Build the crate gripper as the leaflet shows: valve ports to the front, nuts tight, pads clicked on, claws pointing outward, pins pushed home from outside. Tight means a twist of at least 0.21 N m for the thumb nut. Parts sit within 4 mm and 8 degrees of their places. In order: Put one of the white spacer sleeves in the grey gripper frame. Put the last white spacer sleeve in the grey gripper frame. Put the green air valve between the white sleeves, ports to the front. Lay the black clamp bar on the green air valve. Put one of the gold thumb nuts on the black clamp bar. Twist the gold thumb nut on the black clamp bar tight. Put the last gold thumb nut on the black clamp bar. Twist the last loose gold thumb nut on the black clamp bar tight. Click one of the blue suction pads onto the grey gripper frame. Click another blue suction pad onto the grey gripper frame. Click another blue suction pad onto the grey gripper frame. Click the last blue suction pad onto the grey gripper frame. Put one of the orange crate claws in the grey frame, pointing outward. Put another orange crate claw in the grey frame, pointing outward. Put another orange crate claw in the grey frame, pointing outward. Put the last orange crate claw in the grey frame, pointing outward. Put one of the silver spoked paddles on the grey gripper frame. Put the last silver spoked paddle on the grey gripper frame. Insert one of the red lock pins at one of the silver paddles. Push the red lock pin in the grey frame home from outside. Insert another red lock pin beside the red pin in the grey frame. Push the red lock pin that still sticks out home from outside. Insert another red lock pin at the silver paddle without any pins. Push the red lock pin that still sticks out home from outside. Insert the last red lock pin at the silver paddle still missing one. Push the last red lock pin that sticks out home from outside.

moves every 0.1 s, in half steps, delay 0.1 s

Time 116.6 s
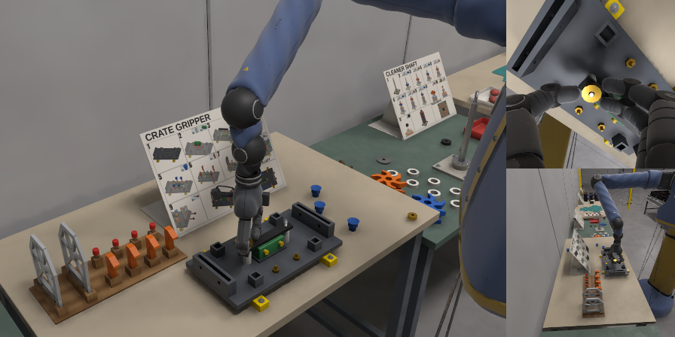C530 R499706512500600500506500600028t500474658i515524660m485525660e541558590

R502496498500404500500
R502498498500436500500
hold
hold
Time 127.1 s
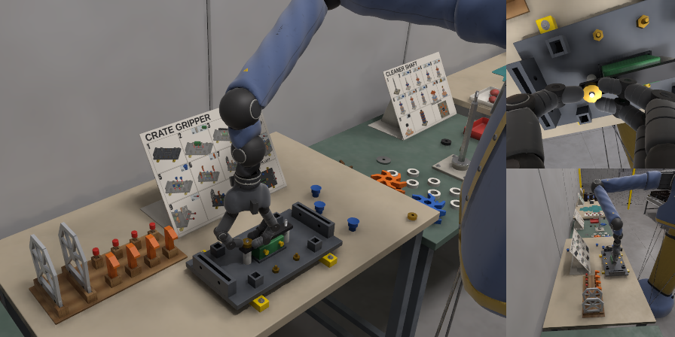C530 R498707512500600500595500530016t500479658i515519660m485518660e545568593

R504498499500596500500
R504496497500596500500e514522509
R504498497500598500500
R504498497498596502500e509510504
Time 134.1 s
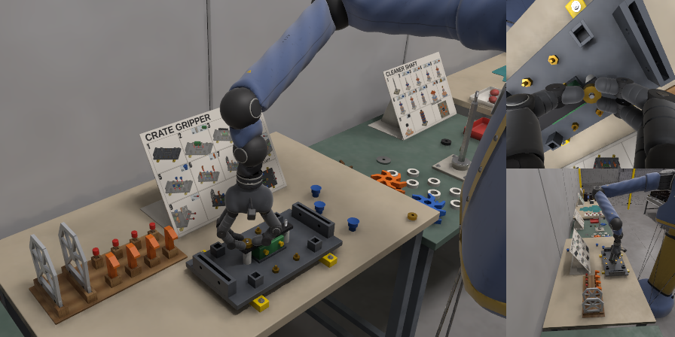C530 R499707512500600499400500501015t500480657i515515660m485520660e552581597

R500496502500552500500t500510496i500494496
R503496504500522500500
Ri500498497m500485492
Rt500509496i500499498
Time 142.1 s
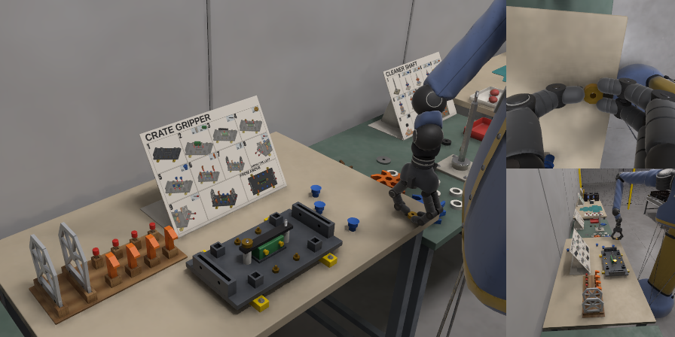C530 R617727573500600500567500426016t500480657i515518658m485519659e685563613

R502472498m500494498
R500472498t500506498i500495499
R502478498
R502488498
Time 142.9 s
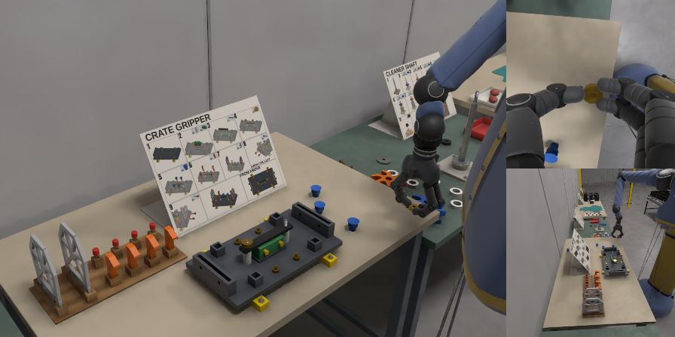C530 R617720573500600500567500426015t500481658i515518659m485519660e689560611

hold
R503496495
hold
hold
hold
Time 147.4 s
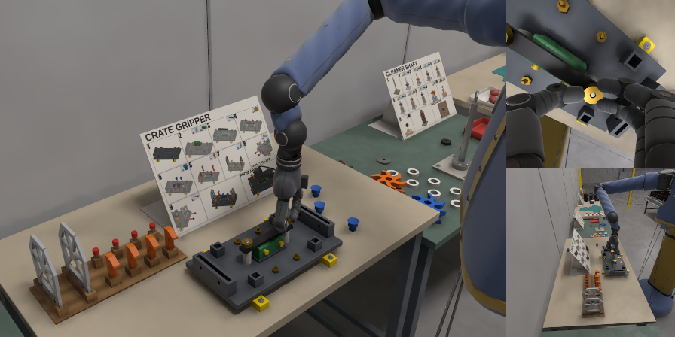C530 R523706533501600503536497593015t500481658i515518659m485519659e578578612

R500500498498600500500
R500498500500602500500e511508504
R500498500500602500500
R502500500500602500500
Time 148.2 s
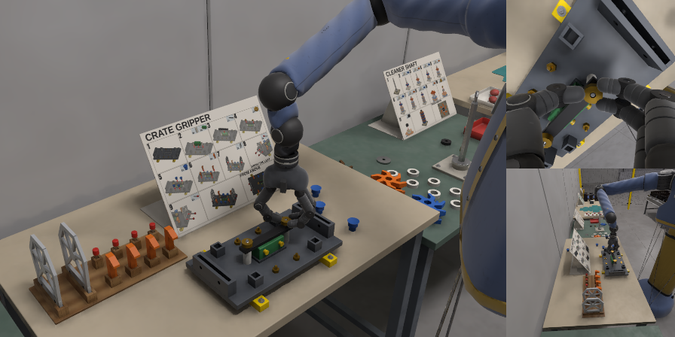C530 R523706534503600499596497472015t500481658i515518659m485519659e582582612

R504500499498602502500
R504498499500602500500
R504498497500600500500
R504500497500598500500e520510506
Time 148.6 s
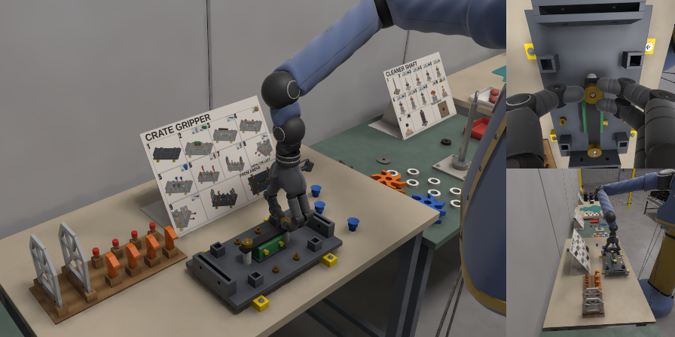C530 R523706535502600498551497414015t500481658i515518659m485518659e586584614

R504498497498598500500
R504498497498596500500
R504500497500596500500e513504503
R504498497500596500500
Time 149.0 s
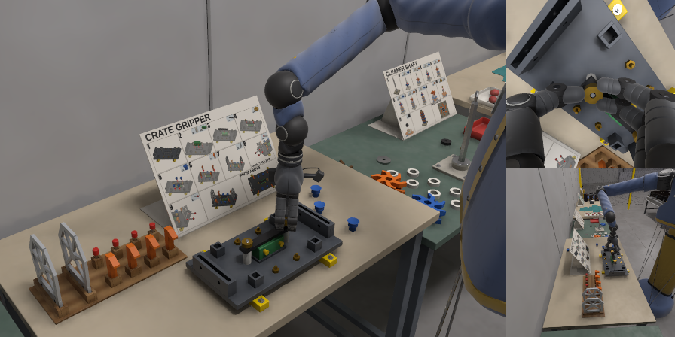C530 R523706535500600497482497402015t500481658i515518659m485519659e589586614

R503498495500598502500
R503500495500596502500
R503498495500594500500e506508501
R503498495498594500500
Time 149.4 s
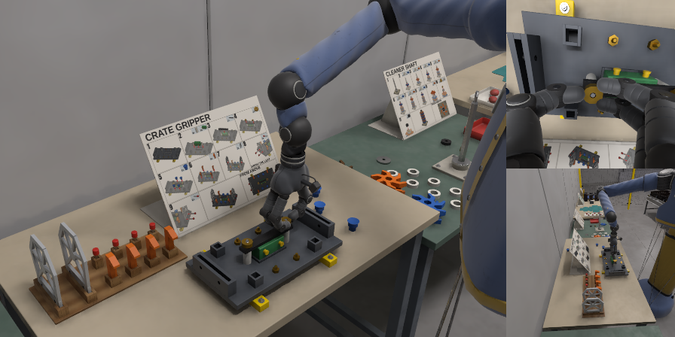C530 R524706534497600498422497438015t500481658i515518659m485519659e591588614

R501500494498594500500
R501498496500592500500e500508498
R501498496500592500500
R501500494500592500500
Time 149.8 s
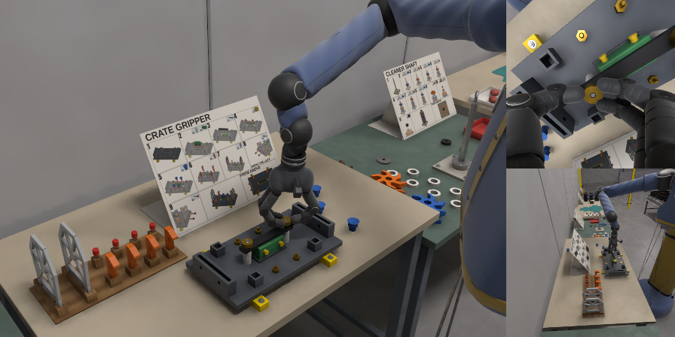C530 R524706534497600500400497502015t500481658i515518659m485519660e590590614

R501500494500592500500e498508498
R501498496500576500500
R501498496500540500500
hold
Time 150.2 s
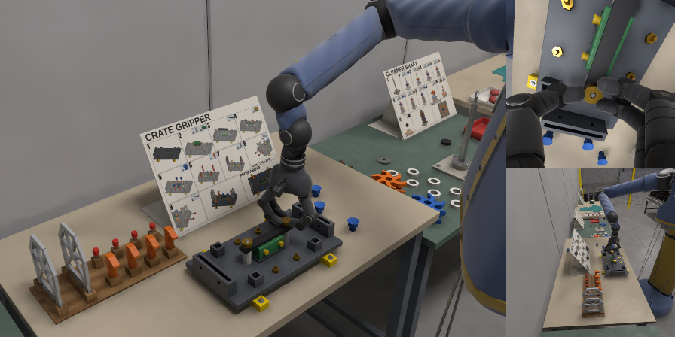C530 R524706533498600502418497557015t500481658i515518659m485519660e589591613

hold
R502498498500486500500t500505498i500497499m500495498e499480504
R502498498500468500500t500502499i500499500m500498499e495468505
R502498500500442500500t500499500i500501500m500501500
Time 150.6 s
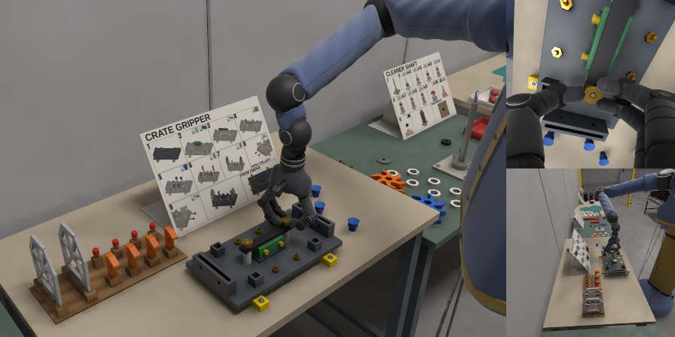C530 R524706533498600501415497553015t500481658i515518659m485519660e588590613

R502498502500420498500t500498500i500502500m500502500e509486506
R502498502502410498500t500497500i500503500m500503500
R500498500502406500500t500495500i500503499m500504500
R502498498500406500500i500503499m500504500e507488505
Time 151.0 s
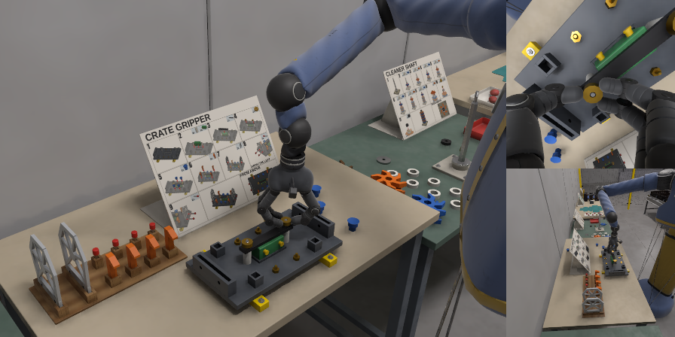C530 R524706534498600500400498497021t500478658i515521660m485521660e588586614

R502496500500404500500
R500494500502404500500m500501500
R500496500502404500500i500501501
R498498498502402498500i500501501e494488501
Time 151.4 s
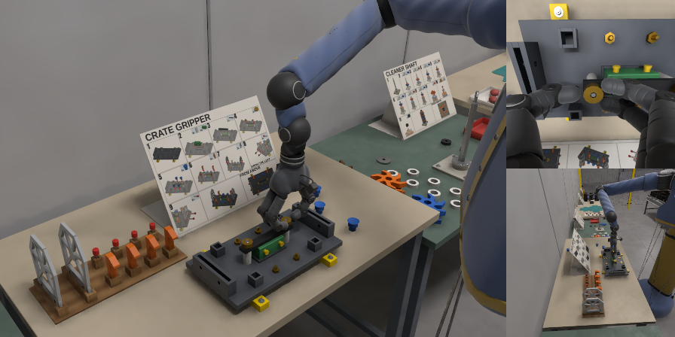C530 R524706534499600499426498432026t500475658i515523659m485524660e588584614

R498498498502402500500
R498496498502404500500
R500496500502404500500e493490497
R500496498502402500500
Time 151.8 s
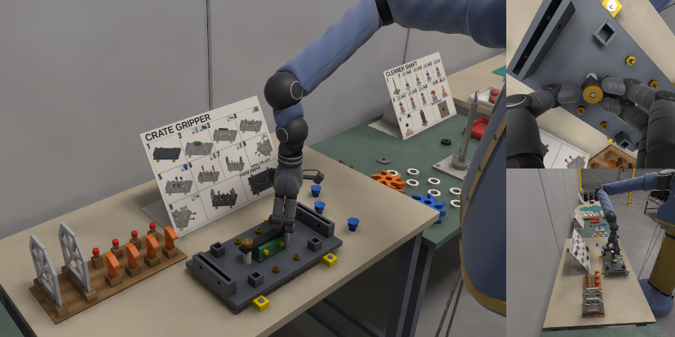C530 R523706535500600499489499401027t500474658i515524660m485524660e586582614

R500496498502402502500
R500496498502404502500e496490499
R499496496502404500500
R497496495502402500500
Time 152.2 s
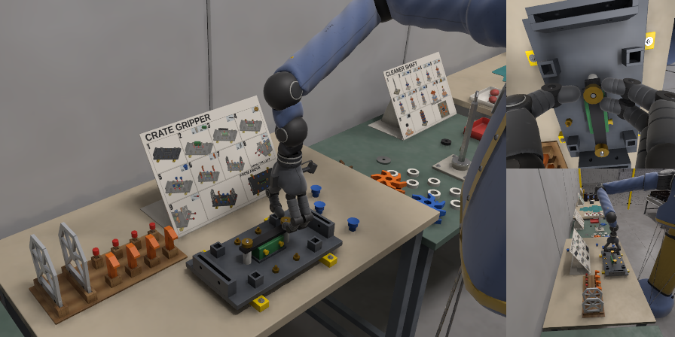C530 R523706535500600500558500418027t500474658i515524660m485524660e584580614

R499498496502402500500e498494500
R499498496502404500500
R501496496500404500500e496486499
R501496494500404500500
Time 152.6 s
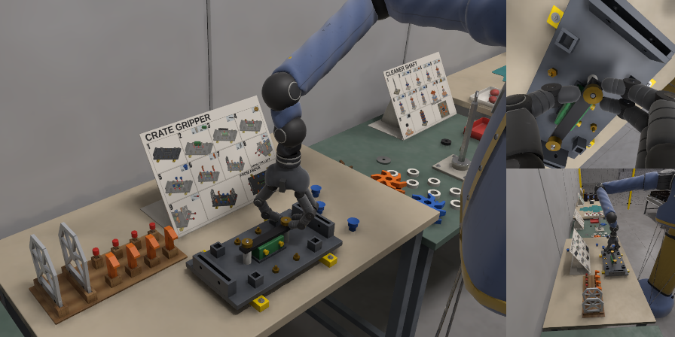C530 R522706534500600500597500477027t500474658i515524660m485524660e582578613

R501496496500402500500
R501496496500402500500
R501496496502404502500e498488500
R503496495502402502500
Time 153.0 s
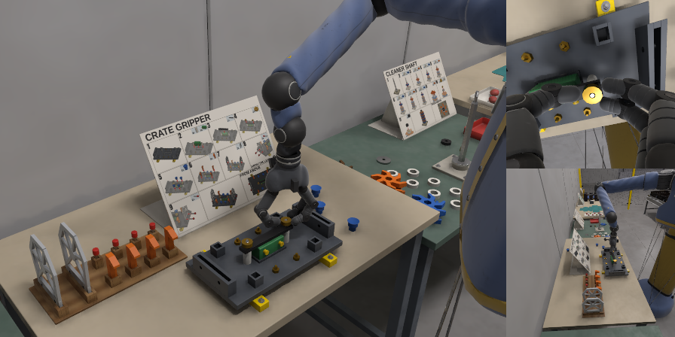C530 R522706534500600500588500547027t500474658i515524660m485524660e581576613

R503496495500402500500
R503498495500404498500e500490502
R504498497502404500500
R503496495502402500500
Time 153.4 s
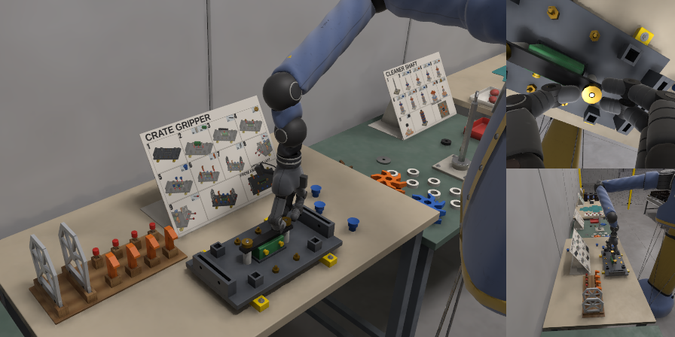C530 R523706534500600500535500594027t500474658i515524660m485524660e579574612

R503496495500402500500e500486502
R504496497500402500500
R506496499500404500500
R504496497500430500500
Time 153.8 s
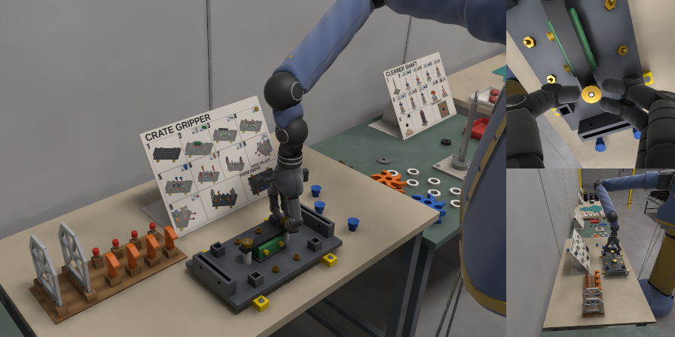C530 R523706534500600500464500593027t500474658i515524660m485524660e578571612

R504498497500466500500
hold
hold
Rt500501500i500499500
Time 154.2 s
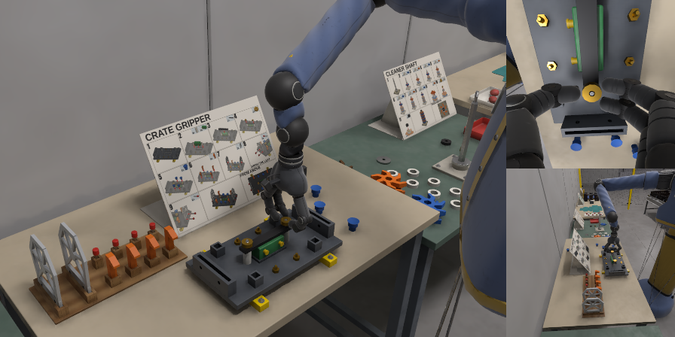C530 R524706534500600500443500582027t500474658i515524660m485524660e578570612

Rt500505500i500495500m500491500
Rm500490500
Ri500495500m500495500
Rt500498500i500495500m500501500
R499498496502508500500i500495500
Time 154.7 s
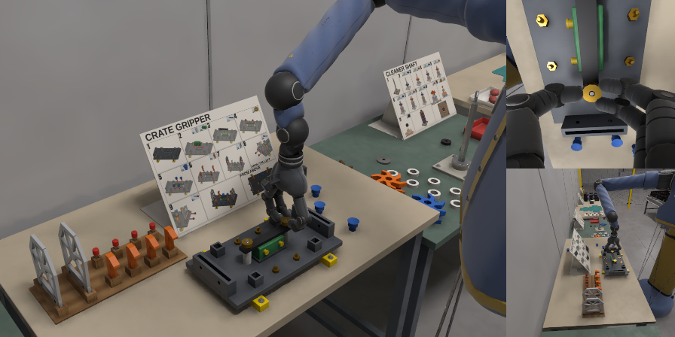C530 R524706534500600500443500582018t500478658i515520660m485518660e578570612

R499498496502522500500t500502499i500498499m500496499
R501498496500548500500t500509496i500494496m500491496e507502505
R502496498498576500500t500515493i500490494m500486494
R502496498500592500500t500514493i500489494m500487494
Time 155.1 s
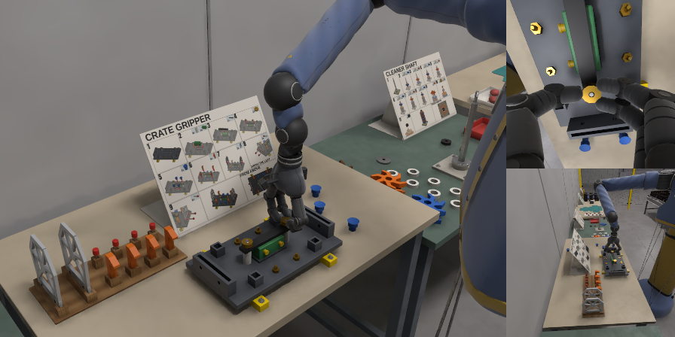C530 R523706534500600500459500591016t500479658i515517660m485518660e578571612

R502496498500598500500t500514493i500487494m500486494e509510502
R502496498500598500500m500486493
R502496498500598500500
R502496498500598500500t500513494i500488494m500487494
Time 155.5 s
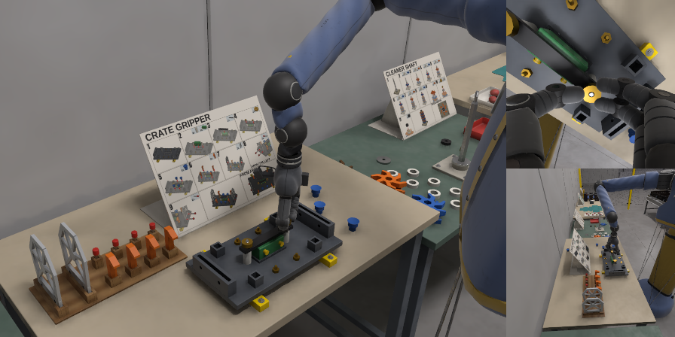C530 R523706534500600500527500596014t500480658i515517660m485516660e579573612

R502498498500598502500t500512494i500489494m500488494e511510504
R502498498500600502500t500511494
R501498496498600500500i500490494m500489494
R501498496498598500500t500510495i500490495e511510502
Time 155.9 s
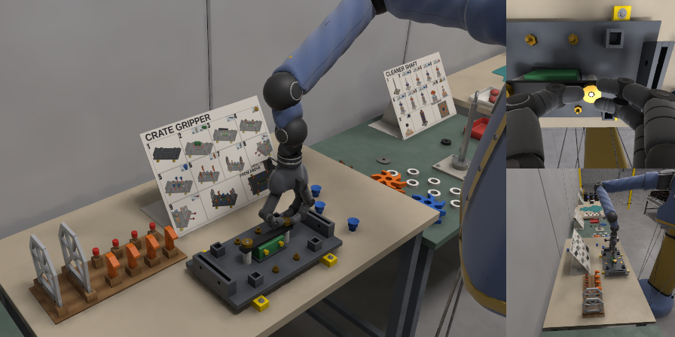C530 R523706534500600500585500553014t500480658i515517660m485516660e580575613

R501498496500598500500m500490495
R501496496500598500500i500491495
R501496496500598502500e516510507
R501498496500598502500
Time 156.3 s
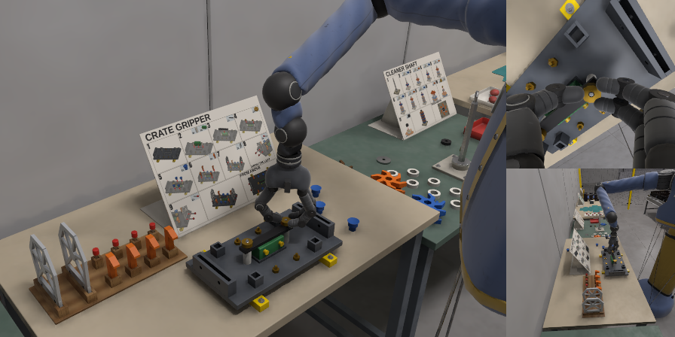C530 R523706534501600500599499483014t500480658i515517660m485516660e581578613

R501498496498598500500
R501498496498598500500e513510503
R501498496500598500500
R501498496500598500500
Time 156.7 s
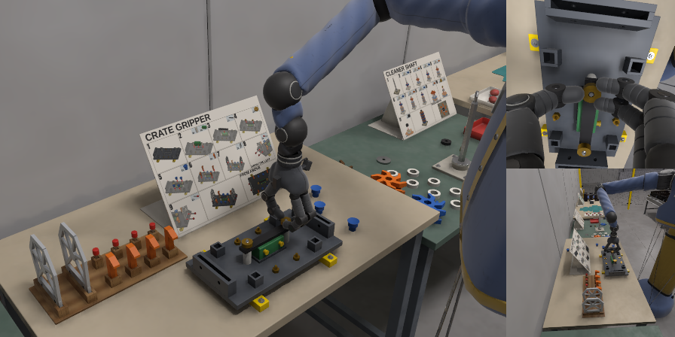C530 R523706534500600500563499422014t500480658i515517660m485516660e583580613

R501496496500598502500e513510503
R502496498500600502500
R502498498500598500500e509506502
R501498496498598500500
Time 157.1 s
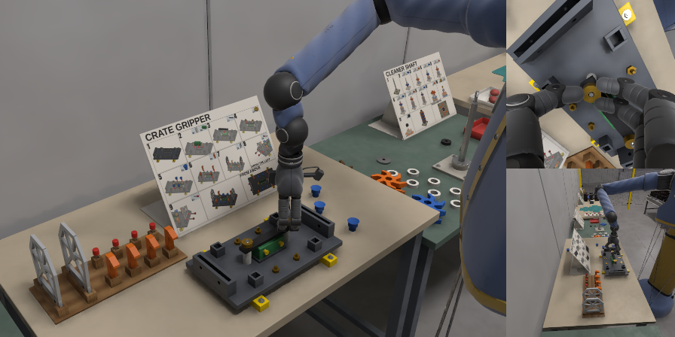C530 R523706534500600500495500400014t500480658i515517660m485516660e584582613

R501498496500598500500
R502496498500598500500e509508502
R502496498500598502500
R502498498500598502500
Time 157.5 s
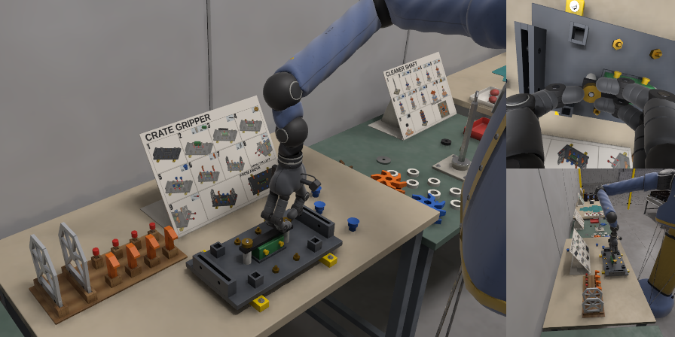C530 R524706534500600500430500429014t500480658i515517660m485516660e585584613

R502498498500598500500e509506502
R502496498500600500500
R502498498500598500500
R502498498500572500500
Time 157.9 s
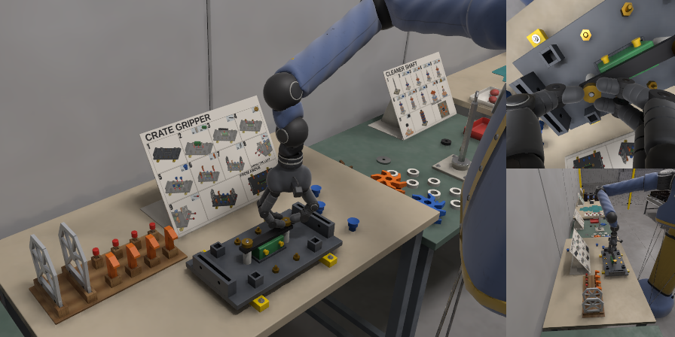C530 R524706534500600500400500493014t500480658i515517660m485516661e585585613

R502498498500536500500
R502498498500516502500
R502496498500510502500
R502496498500508500500e505494503
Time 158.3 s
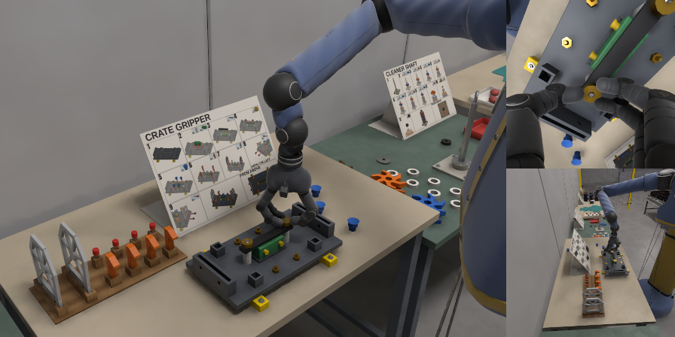C530 R523706534500600500404500529014t500480658i515517660m485516660e586587613

R502498498500508500500
R502498498500510500500
R502496498500510500500
R502496498500510500500
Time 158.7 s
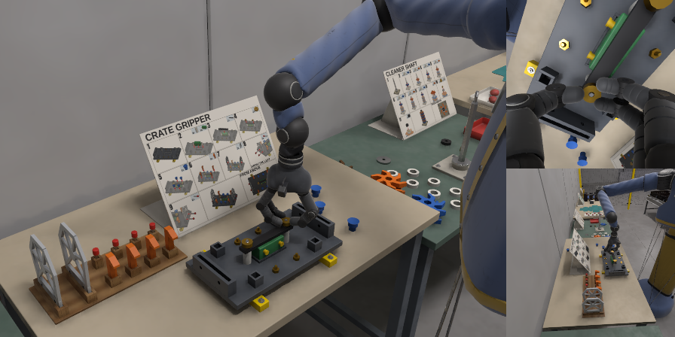C530 R523706534500600500406500535014t500480658i515517660m485516660e586586613

R502498498500510500500
R502498498500510500500
R502496498500508500500
R502496498500508500500
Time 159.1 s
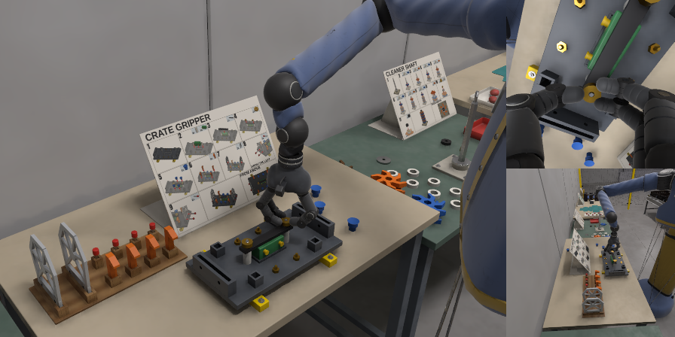C530 R523706534500600500409500542014t500480658i515517660m485516660e587587613

R502498498502510500500m500489494
R502498498502510500500
R502496498500510500500
R502496498500510500500
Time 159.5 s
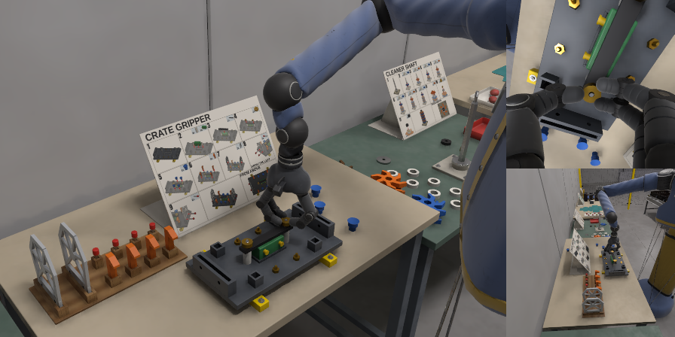C530 R523706534500600500412500548014t500480658i515517660m485516660e586587613

R504498497500510500500
R502498498500510500500
R502496498500510500500
R501498494500508500500e516532499
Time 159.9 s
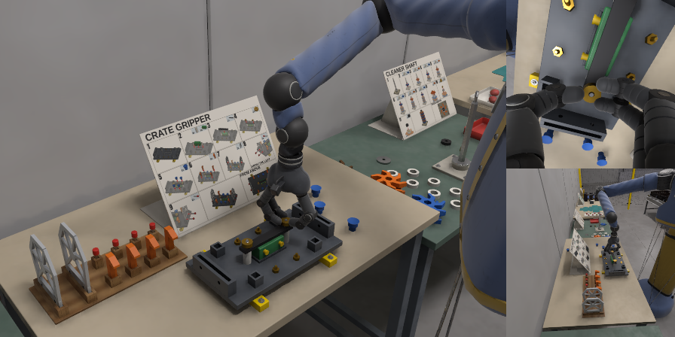C530 R523706534500600500416500554014t500480658i515517660m485516660e587587613

R500498492500508500500e529566494
R501498494500510500500e539582492
R502498500500510500500e539574490
Re527544494
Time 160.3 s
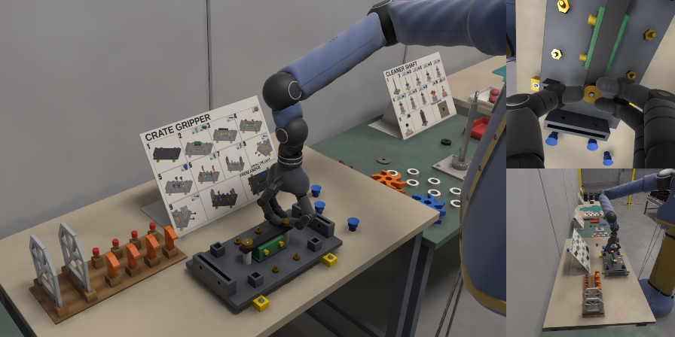C530 R523706534500600499420501560014t500480658i515517660m485516660e591598612

hold
hold
hold
R504496497502486500500t500507497i500494497m500492496e497486505
